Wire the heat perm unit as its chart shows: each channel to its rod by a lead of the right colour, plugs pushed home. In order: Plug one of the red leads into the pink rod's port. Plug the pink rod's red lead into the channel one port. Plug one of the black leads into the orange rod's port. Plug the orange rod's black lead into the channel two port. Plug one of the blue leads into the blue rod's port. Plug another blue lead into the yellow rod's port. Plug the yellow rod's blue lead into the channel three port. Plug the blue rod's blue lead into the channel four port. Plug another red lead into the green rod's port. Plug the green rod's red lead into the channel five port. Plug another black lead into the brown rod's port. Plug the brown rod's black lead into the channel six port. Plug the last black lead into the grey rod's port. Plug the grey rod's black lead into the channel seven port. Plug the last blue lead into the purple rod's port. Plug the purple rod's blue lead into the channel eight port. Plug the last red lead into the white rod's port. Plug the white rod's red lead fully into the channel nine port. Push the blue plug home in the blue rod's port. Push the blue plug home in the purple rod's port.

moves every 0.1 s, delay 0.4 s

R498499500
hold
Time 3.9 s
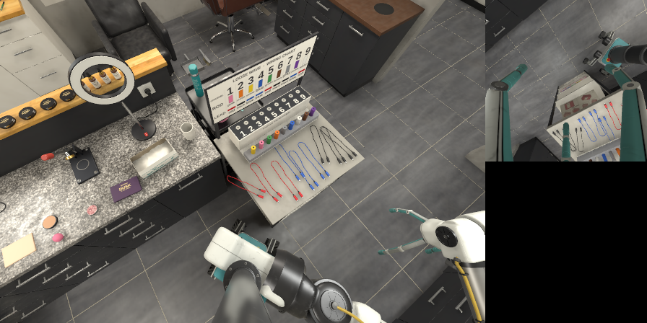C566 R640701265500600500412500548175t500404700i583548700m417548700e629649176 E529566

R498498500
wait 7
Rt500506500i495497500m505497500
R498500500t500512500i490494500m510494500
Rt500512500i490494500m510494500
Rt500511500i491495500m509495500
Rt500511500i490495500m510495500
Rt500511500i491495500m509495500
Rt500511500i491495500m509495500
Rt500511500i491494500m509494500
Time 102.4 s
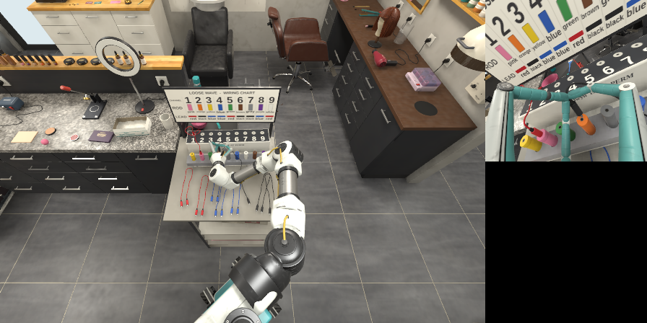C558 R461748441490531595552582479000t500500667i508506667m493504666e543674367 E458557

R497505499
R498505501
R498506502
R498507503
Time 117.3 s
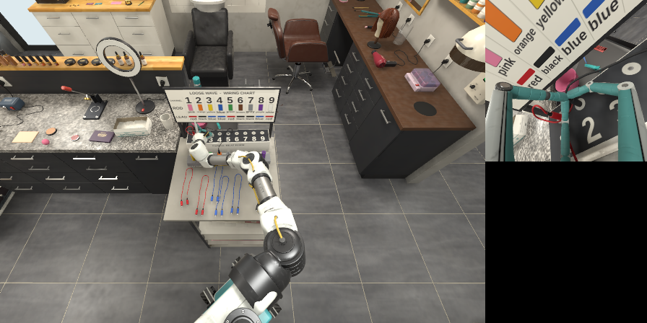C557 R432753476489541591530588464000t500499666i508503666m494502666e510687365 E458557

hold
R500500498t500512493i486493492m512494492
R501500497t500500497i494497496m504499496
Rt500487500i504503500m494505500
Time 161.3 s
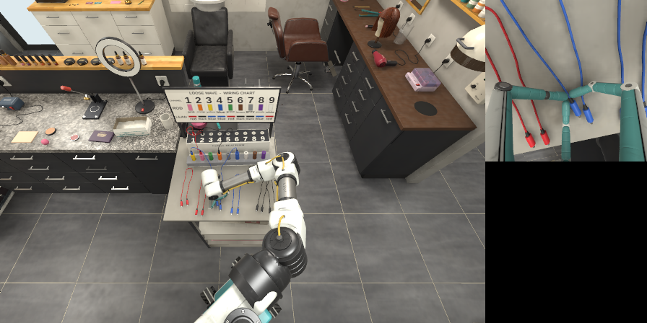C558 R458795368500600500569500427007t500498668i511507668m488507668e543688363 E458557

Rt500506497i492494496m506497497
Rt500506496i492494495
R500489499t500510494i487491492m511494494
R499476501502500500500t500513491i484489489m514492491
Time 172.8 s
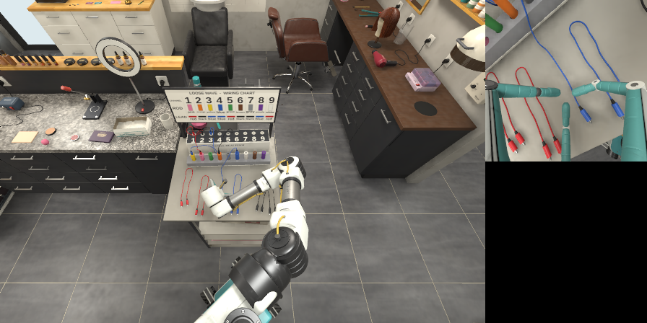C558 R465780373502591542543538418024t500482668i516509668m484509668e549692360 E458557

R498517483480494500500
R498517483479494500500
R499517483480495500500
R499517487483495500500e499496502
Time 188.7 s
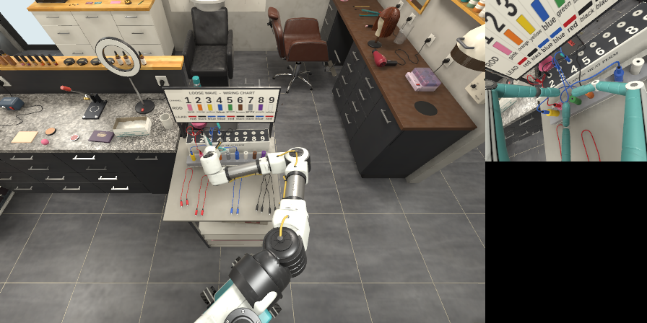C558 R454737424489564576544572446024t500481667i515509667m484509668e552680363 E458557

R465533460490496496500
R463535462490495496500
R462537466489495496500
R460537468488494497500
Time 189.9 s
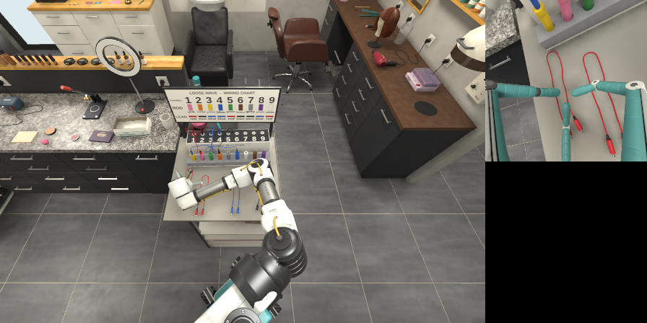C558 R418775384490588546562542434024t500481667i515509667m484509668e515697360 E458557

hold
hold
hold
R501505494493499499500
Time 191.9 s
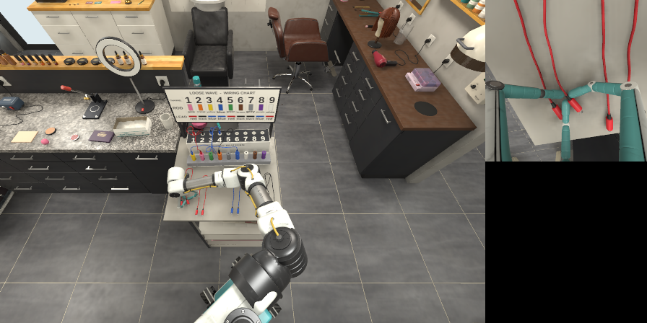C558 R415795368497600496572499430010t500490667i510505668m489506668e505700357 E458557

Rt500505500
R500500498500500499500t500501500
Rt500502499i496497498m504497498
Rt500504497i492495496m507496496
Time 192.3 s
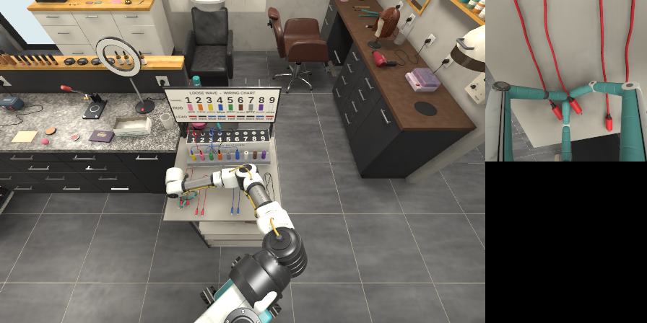C557 R415795368500600498572498430008t500496668i512507668m488507668e504700356 E458557

R500497499t500507495i489494494m510494494
R501486500501500500500t500510493i486492492m512493493
R502473502503501500500t500506496i492494495m507496497e507486509
R507463510508502500500t500507496i491493495m508495496
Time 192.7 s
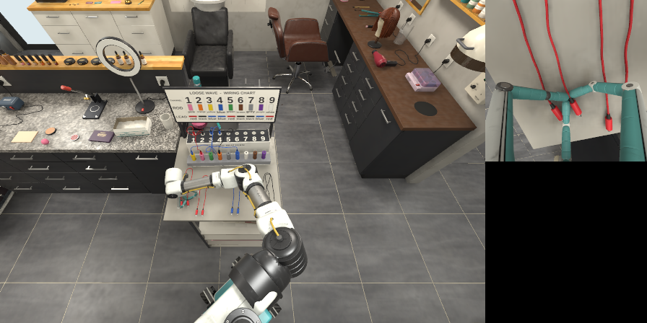C557 R415796368501600498571498430004t500499667i511507667m490505667e503700356 E458557

R514460519514504500500t500508495i490493494m509495495
R519459528519505500500
R522460531521506500500t500509494i489492493m510494494
R522460533523506500500t500510494i488492492m512493493
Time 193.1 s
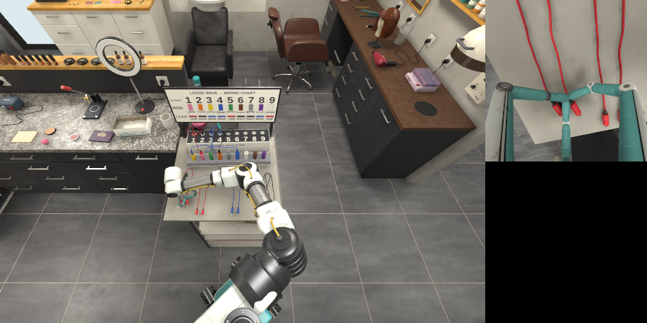C558 R416791369501600499571499430000t500500665i508506666m493504665e504698357 E458557

R522462533523506500500t500511493i486491491m513493492
R521464534523506500500t500512492m514492491
R521466534523506500500
R520470534524505501500i486490491
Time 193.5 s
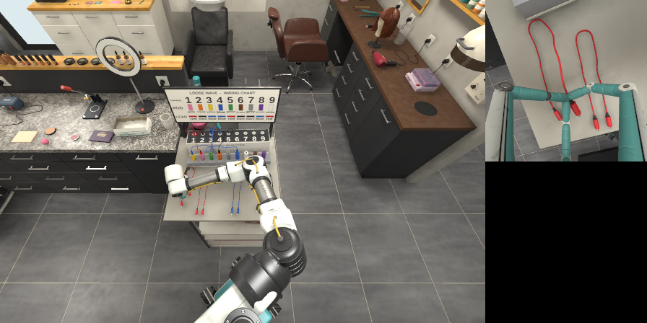C558 R422777380501598521567515427000t500501665i507505666m493504665e511692362 E458557

R518472535524505501500t500511494i488491492m512493493
R517476536524505502500t500510494i489491493m511493494
R516478537524505502500t500508495i491492494m509494495
R516481536524504503500t500508495
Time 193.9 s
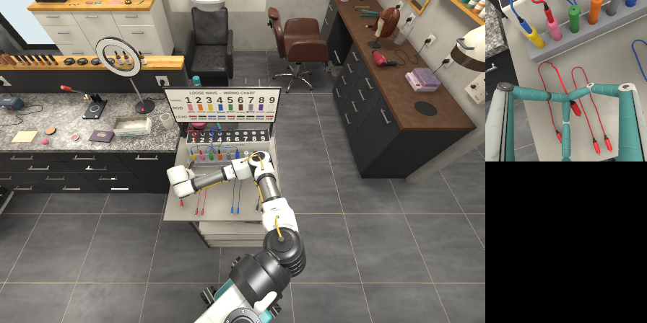C558 R430765394503589546562534429000t500501665i506506666m493504665e517688364 E458557

R515482537524504503500
R515483537524504503500
R514485538524504503500
R512488542523504503500
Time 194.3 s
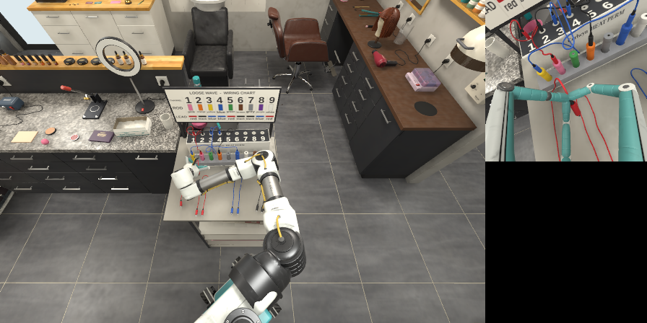C558 R435756408504573568557555438000t500501665i507506666m493504665e521687365 E458557

R510492546522503503500
R509498545519502503500
R508502539515501502500
R512505527
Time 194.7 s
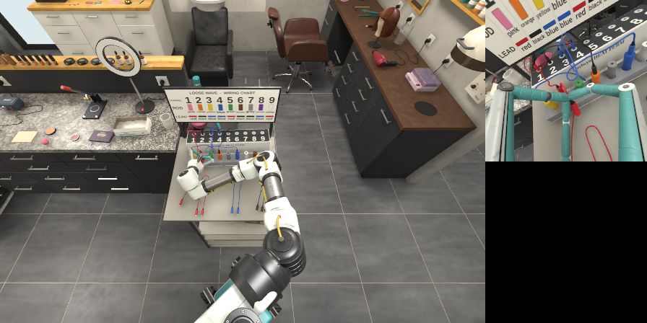C558 R441749423506551586552572453000t500501666i507506666m493504665e524688365 E458557

R515504515504500501500
R514502506e511498501
Re506497501
hold
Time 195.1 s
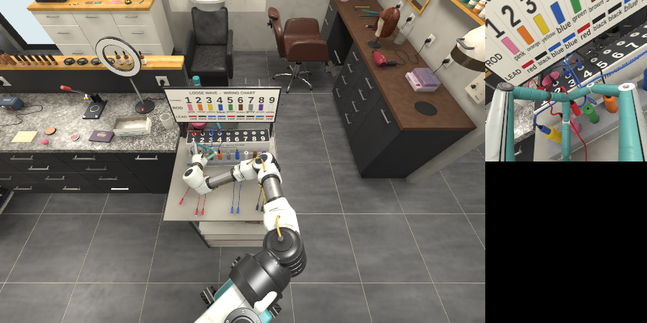C558 R444748438507533594548581468000t500501666i507506666m493504665e523690364 E458557

hold
hold
hold
R501500497
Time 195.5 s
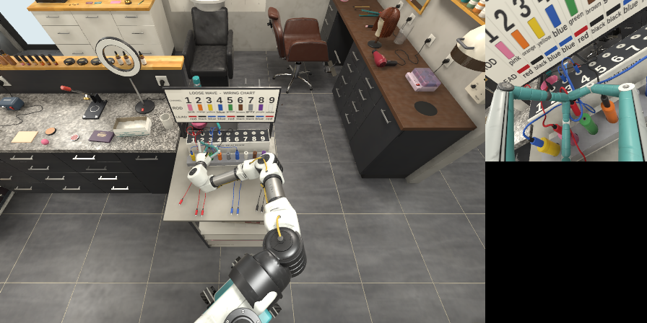C558 R447749441507531595548582470000t500501666i507506666m493504665e525691364 E458557

R503501495
R504502494
R505502494
R503503496
R501504499
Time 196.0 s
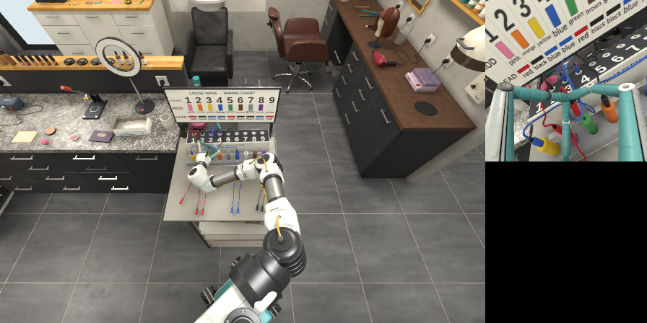C558 R447749441507531595548582469000t500501666i507506666m493504665e525690364 E458557

R500505502
R499506503
R499507502
R499506501
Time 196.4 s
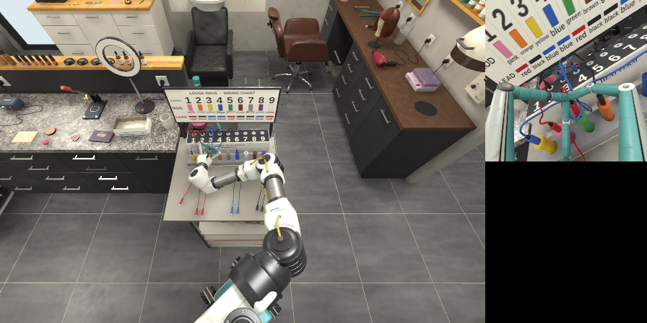C558 R449750440507531595548582470000t500501666i507506666m493504665e526691364 E458557

R498504498
R498502496
R497501494t500510494i489492493m511494494
R497500493t500511493i487491491m513493492
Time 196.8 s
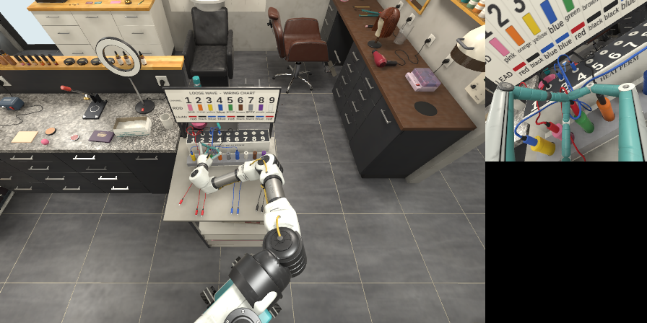C558 R449753441507531595548582469000t500501666i507506666m493504665e525692363 E458557

R497500492t500513492i485490490m514492491
R498502492
R499505493
R500509495m514492491
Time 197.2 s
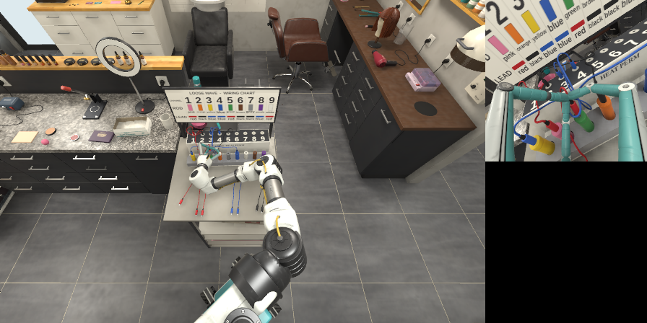C558 R448754441507531595548582470000t500501666i507505666m493504666e525693363 E458557

R500512497
R501515499
R501516499
R501515498
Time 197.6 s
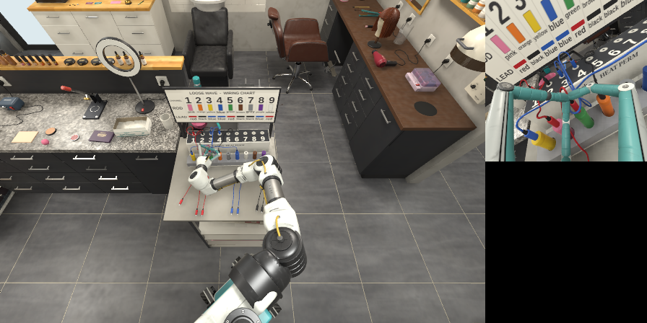C557 R447754440507531595548582470000t500501666i507505666m494503665e524693363 E458557

R500512496
hold
R500509497
R500505498
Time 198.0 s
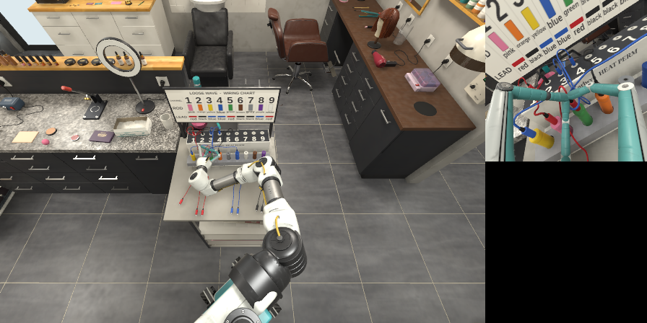C557 R447756440507531595547583470000t500500666i507504666m494502666e523695363 E458557

R501502499
R501500499
hold
R500500498
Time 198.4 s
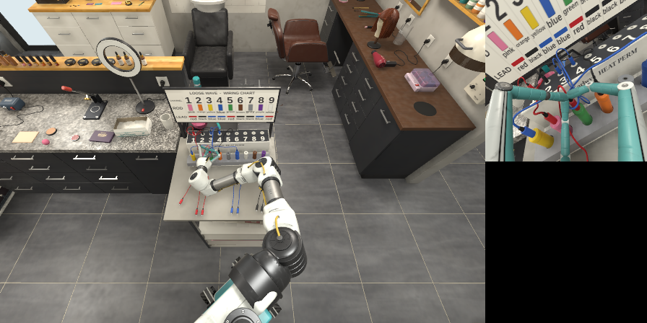C557 R447756441507531595547583469000t500499666i508503666m494502666e523695364 E458557

hold
hold
R501500498t500511493i487493492m512494492
R501499498t500499497i495498496m504499496
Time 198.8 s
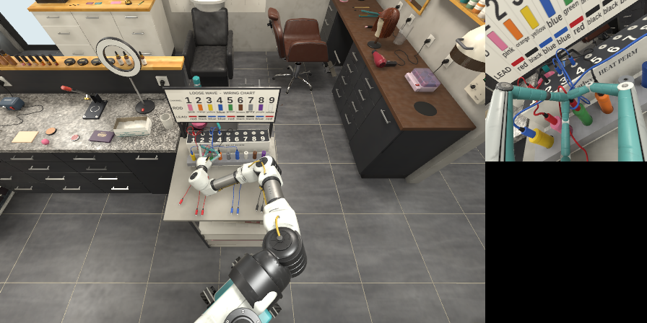C557 R447756440507532595548582469000t500500666i507503666m493503666e524694363 E458557

R501499497t500486500i505503500m494504500
Rt500482502i508506502m491506502
R500498495t500483503i508507502m491507503
R500497493t500493502i505503502m495503502
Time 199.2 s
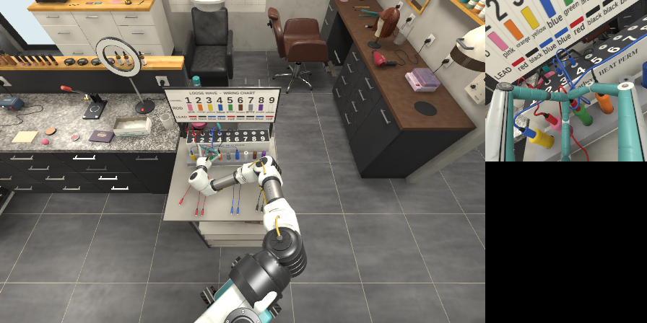C557 R447756439507531595548582469000t500500666i507504666m493503666e524694363 E458557

R499497490t500499500
R499496488i500499500
R499494485t500501500
R498491482t500501500i499500500e501496502
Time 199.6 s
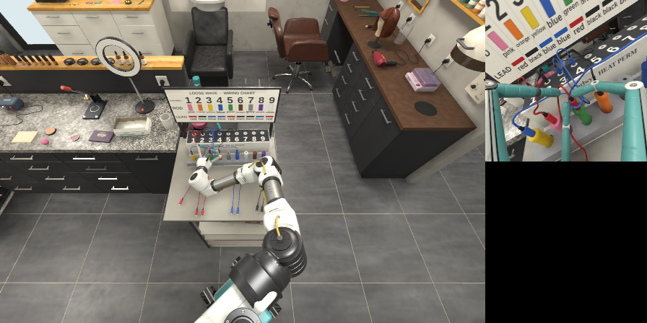C558 R448756438507531595548582469024t500481667i516509667m485509667e524694362 E458557

R496488478499501500500
R492487473496501501500
R486490467490503503500
R480493462485505504500
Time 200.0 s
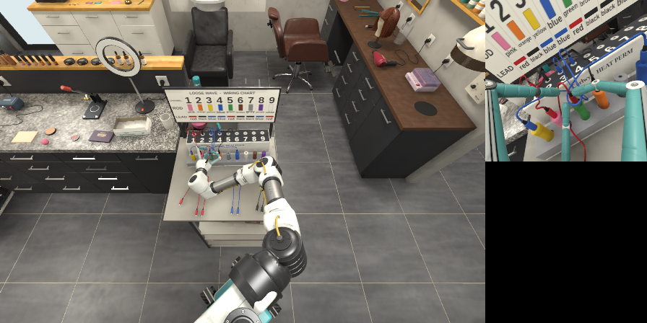C558 R447755434507531595548582469025t500481668i516509668m484509668e525695362 E458557

R475496460481506505500
R472499459480507506500
R472501459479507506500
R472504459479507506500
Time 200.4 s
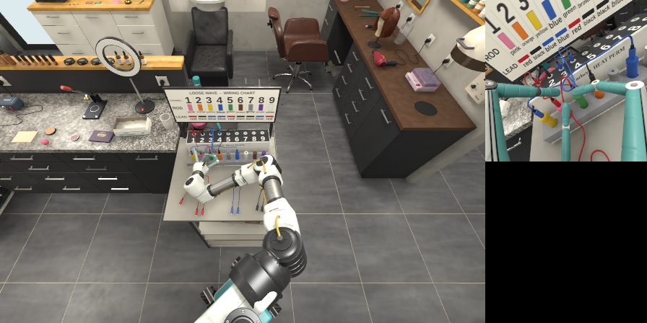C558 R444752425508538592545581463024t500482667i516509668m484509668e524693363 E458557

R471509459479507505500
R469516459479507505500
R469525461480507505500
R469532462481507504500e470511487
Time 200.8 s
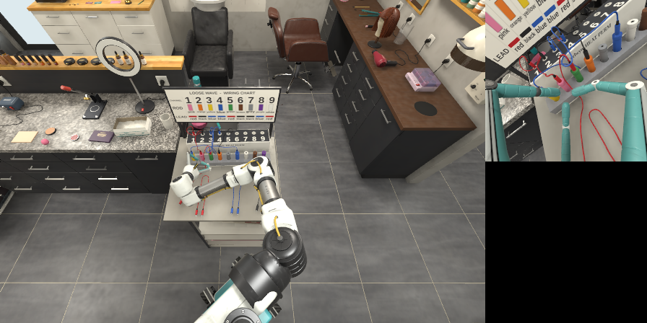C558 R436753411511559580536572442024t500482667i516509668m484509668e517694362 E458557

R470537464482507504500
R470539466483507503500
R473539469485506503500
R477535474487505502500
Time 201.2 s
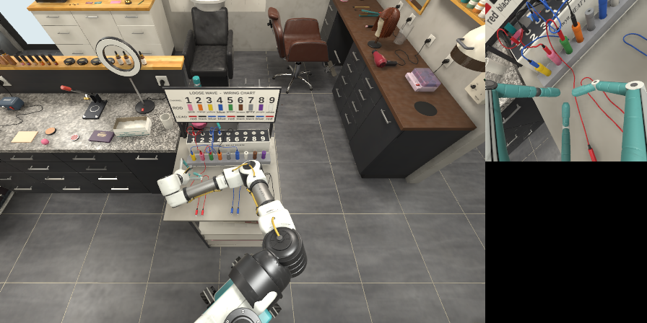C558 R426761397513577562527558423024t500482667i516509668m484509668e508697359 E458557

R485522483492503502500
R492510490
hold
R500499498
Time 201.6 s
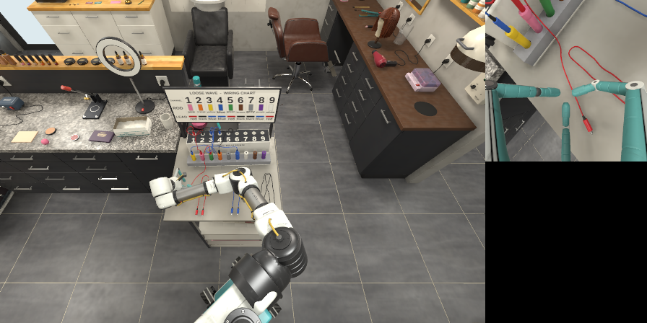C558 R416776385515588545519542411024t500482667i516509668m484509668e497702353 E458557

R500499499500500500500
hold
hold
R499504494493500502500
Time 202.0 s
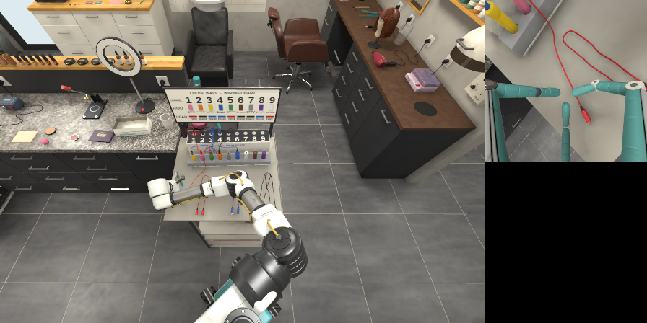C557 R413780381515590540516538409024t500482667i516509668m484509668e494704350 E458557

R497511489487500505500
R496516485482500507500
R495517483480500508500
R495517483480499508500
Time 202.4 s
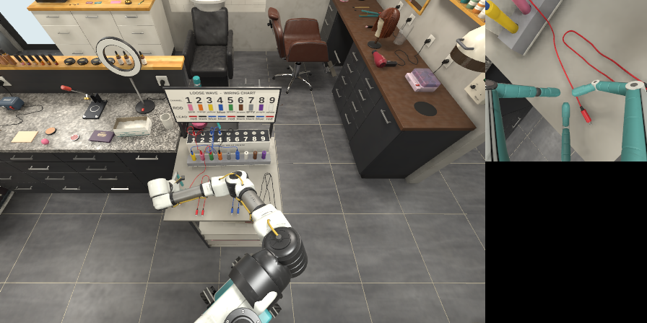C557 R413780381515591540516537409024t500482667i516509668m484509668e494704350 E458557

R495518484481500507500
R496518487485500506500
R497517490489500504500t500503500i497498500m503499500
R499516493493500503500t500505500i496497500m505498500
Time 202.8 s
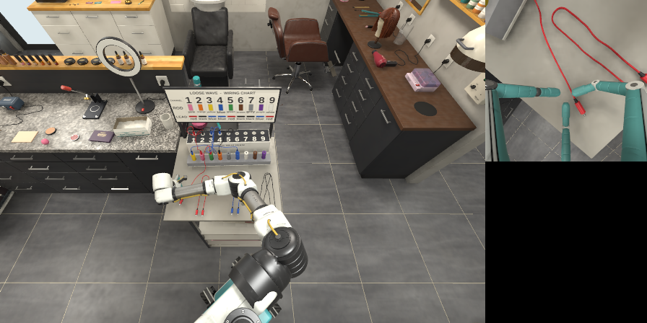C557 R411786376507598520514519403024t500482667i516509668m484509668e496705350 E458557

R499512495496500502500t500505500i496497500m505498500
R500507497498500501500t500505500i495497500m504497500
Rt500505500i495498500m504497500
R500500499t500505500i500501500m499500500
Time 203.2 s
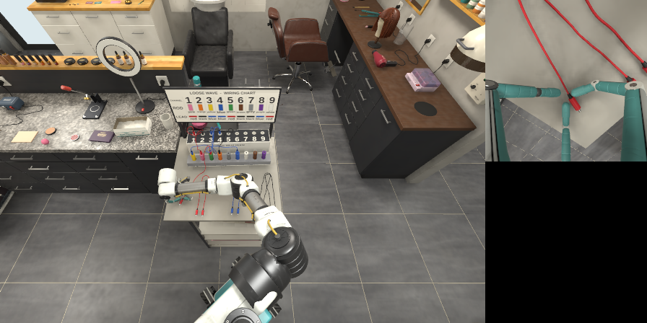C558 R409793370501600503514503401020t500483667i514508668m485508668e498708350 E458557

Rt500505500m499501499
Rt500505500
Rt500504501m500501500
Rt500504501
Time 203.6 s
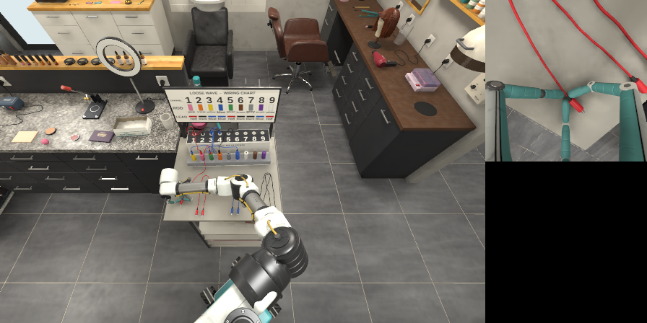C557 R409796370500600500514500401009t500490667i510506668m490505668e498709349 E458557

Rt500505500
Rt500501500i499499499m501500500
Rt500502498i496496498m504498498
Rt500504497i493494496m507496496
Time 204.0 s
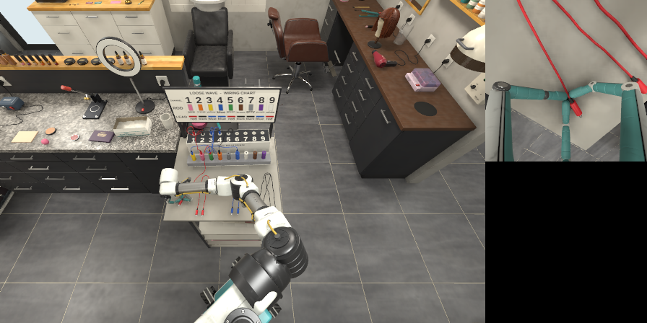C557 R409796370500600500514500401007t500496667i511507668m489506667e498709349 E458557

Rt500506496i492494495m508495496
Rt500505498i494495497m505497498
R500497498t500505498
R501486499t500507496i491494495m507496496
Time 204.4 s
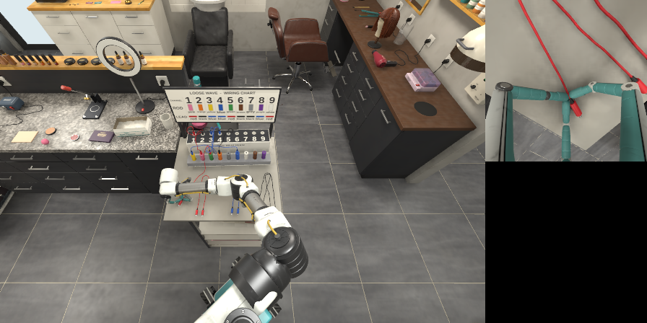C557 R409796370500600500514500401003t500499667i510507667m491505666e498709349 E458557

R502474501502499500500t500509494i489492493m510494494
R508463510507498501500t500506497i493494496m506497497
R515460518512497501500t500506497m506497497
R523459526517496500500t500507496i491494495m507496496
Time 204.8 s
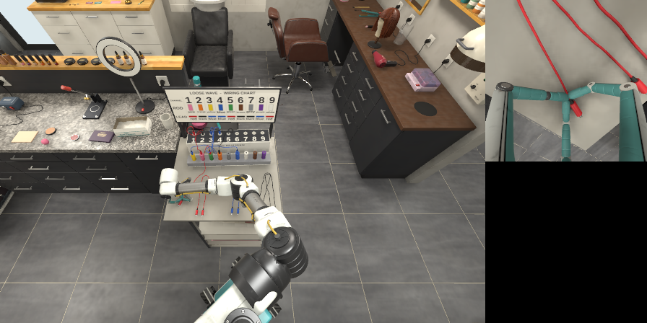C557 R409796370500600500514500401000t500499667i509506667m493504666e498709349 E458557

R526459530520495500500t500508495i490493494m509495495
R527458533522494500500t500509494i489492493m510495494
R527458534522494500500t500510493i488492492m511494493
R527457535522494500500i488491492
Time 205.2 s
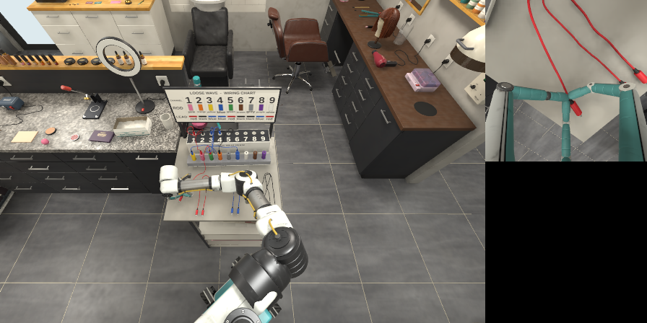C557 R412784374499600509516509402000t500500667i508506667m493504666e503706352 E458557

R526458536521495500500
R524458538519496500500
R522458540518496499500
R520458541517496499500
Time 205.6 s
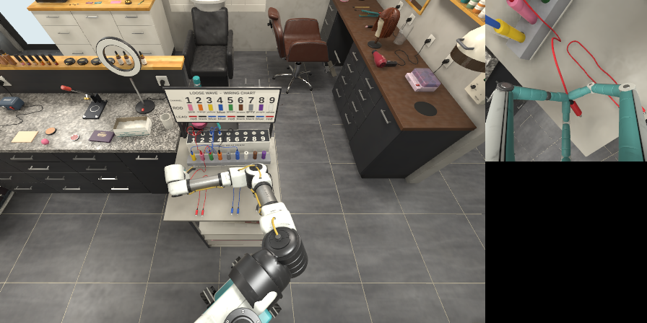C557 R421770388497594534522533408000t500500666i507506666m493504666e513701358 E458557

R519459542516497499500
R519460543515497499500
R519462545515497499500
R522468546515497499500
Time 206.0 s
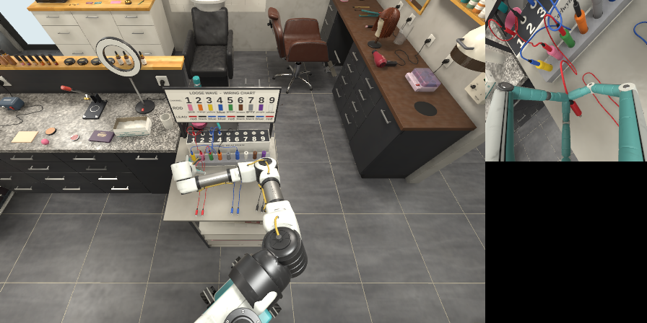C558 R429755403495584554527553420000t500500666i507506666m493504666e523695362 E458557

R526474548515497499500
R530483549514498499500
R533490549514498498500
R534496549514498498500
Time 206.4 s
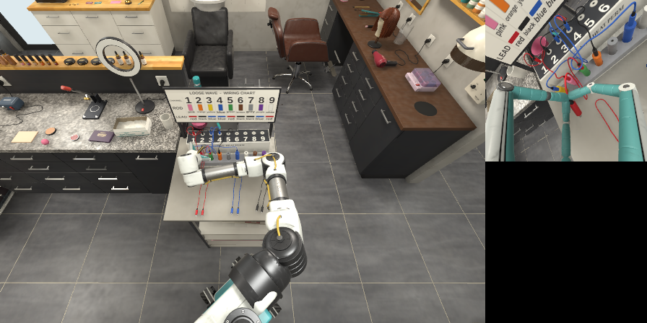C558 R436742419493574567531566431000t500500666i507506666m493504666e530689364 E458557

R534500549513498499500
R534502549512498499500e524495497
R534503550511498499500
R532503550510498499500
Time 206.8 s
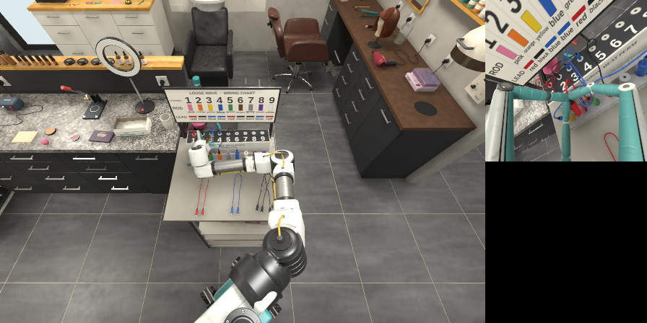C558 R445735437493562578534575444000t500500666i507506666m493504666e539686365 E458557

R532504550509498499500
R531507548508499499500
R531510546507499499500
R528515537506499500500
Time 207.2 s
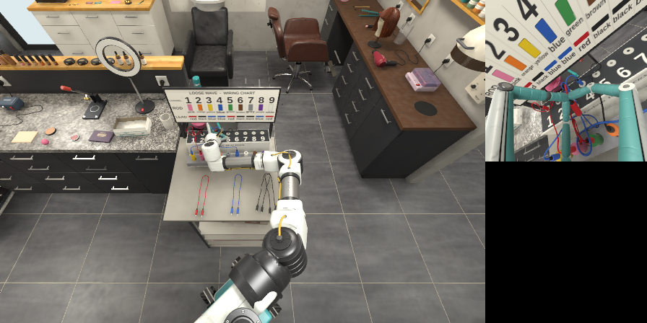C558 R457736455492551586536582455000t500500666i507506666m493504666e547684364 E458557

R523519528504499500500
R518520517t500509495i489492494m510494495
R512517510
R507511504
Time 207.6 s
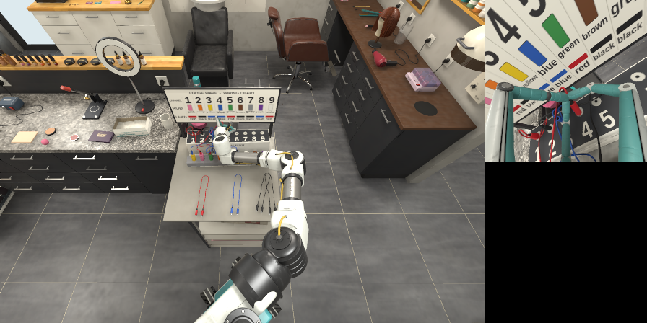C558 R467738472491543590538585463000t500500666i507506666m493504666e550685362 E458557

Ri489492493m510494494
hold
hold
hold
